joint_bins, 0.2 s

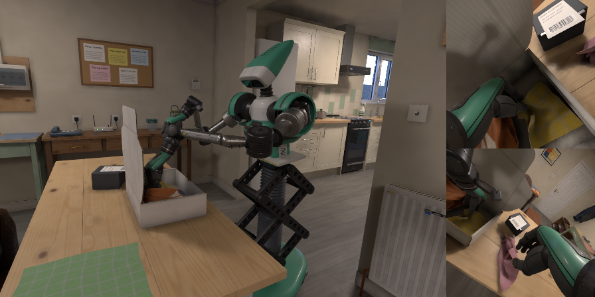R joints 45 37 -24 130 32 -100 38, 497 -159 990, 14 1 -99, 99 9 14, 19, tips 15 30 124, 21 64 125, 4 64 125, -13 64 122, -28 66 109. L joints 80 24 -75 78 49 -75 53, 622 61 851, -15 1 -99, -99 1 15, 0, tips 18 -43 125, 21 -57 127, 2 -47 126, -12 -46 122, -27 -48 109. Torso joints 221. Base. Camera 846 1006 1205, -47 -86 -21, -88 47 3

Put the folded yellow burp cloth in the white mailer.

128 128 128 128 128 128 128 51 128 128 128 128 128 128 128 128 128 128 128 128 128 128 128 127 122 128 115 127 134 122 0 128 128 128 128 128 128 128 128 128 128 128 128 128 128 128 128 128 128 128
